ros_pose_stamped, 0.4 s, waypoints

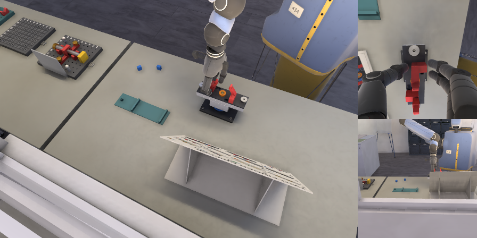R 623 -51 972, -4 -2 -100, -95 -31 5, 48, tips 0 -34 176, 15 34 178, -15 40 178. Base. Camera 1089 377 1746, -29 -44 -85, -77 63 -6
pose: {position: {x: 0.6227, y: -0.0508, z: 0.9723}, orientation: {x: 0.811, y: -0.585, z: -0.011, w: 0.022}}
gripper: {position: 0.0483}
thumb: {thumb_x: 0.0000, thumb_y: -0.0337, thumb_z: 0.1761}
index: {index_x: 0.0152, index_y: 0.0342, index_z: 0.1783}
middle: {middle_x: -0.0152, middle_y: 0.0400, middle_z: 0.1779}
base: {forward: 0.0000, left: 0.0000, turn_left: 0.000}

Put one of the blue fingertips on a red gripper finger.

pose: {position: {x: 0.6240, y: -0.0625, z: 1.0294}, orientation: {x: 0.811, y: -0.585, z: -0.010, w: 0.022}}
gripper: {position: 0.0267}
thumb: {thumb_x: 0.0000, thumb_y: -0.0235, thumb_z: 0.1768}
index: {index_x: 0.0152, index_y: 0.0217, index_z: 0.1784}
middle: {middle_x: -0.0152, middle_y: 0.0253, middle_z: 0.1783}
base: {forward: 0.0002, left: 0.0000, turn_left: 0.000}
